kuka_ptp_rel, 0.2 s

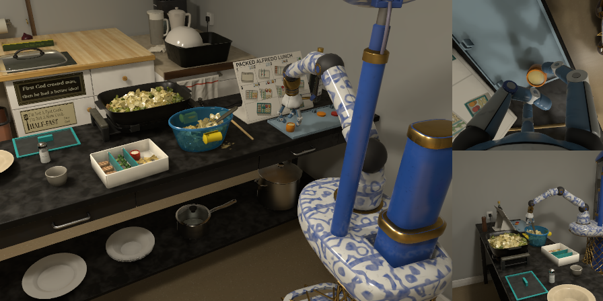R joints -1 48 -6 70 -9 53 -125, 674 -73 889, 14 -21 -97, -59 77 -25, 51, tips 0 29 102, 31 18 147, -31 18 147. Torso joints 495. Base. Camera -825 792 1690, 82 -30 -50, -33 -94 2

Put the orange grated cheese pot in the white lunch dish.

PTP_REL {A1 0.14, A2 0.65, A3 0.04, A4 0.51, A5 -0.09, A6 -1.15, A7 0.14}
SET_thumb({thumb_x 0.0, thumb_y 0.1, thumb_z 1.2})
